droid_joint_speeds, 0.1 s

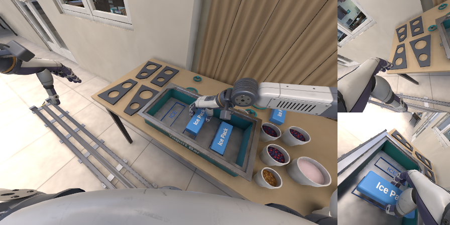R joints 101 56 -110 124 83 -41 11, 457 -123 96, 0 0 -100, 51 86 0, 50, tips 15 14 125, 24 79 125, 6 79 125, -10 43 56, -22 42 51. L joints 17 80 19 128 82 -94 34, 416 384 270, 0 0 -100, -100 0 0, 96, tips 15 12 123, 21 -106 124, 4 -106 125, -13 -107 122, -28 -104 102. Torso joints 608. Base. Camera 126 5 533, 62 4 -78, 6 -100 0

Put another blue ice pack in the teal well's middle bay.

[-0.16, -0.11, -0.28, -0.10, -0.41, 0.30, 0.18, 0.63, 0.000, 0.000, 0.000, 0.000, 0.000, 0.000, 0.000, 0.000, 0.000, 0.000, 0.000, 0.000, 0.000, 0.000, 0.000, -0.12, -0.18, 0.10, 0.05, -0.14, -0.08, -0.04, 0.00, 0.000, 0.000, 0.000, 0.000, 0.000, 0.000, 0.000, 0.000, 0.000, 0.000, 0.000, 0.000, 0.000, 0.000, 0.000, 0.037, 0.000, 0.000, 0.00]
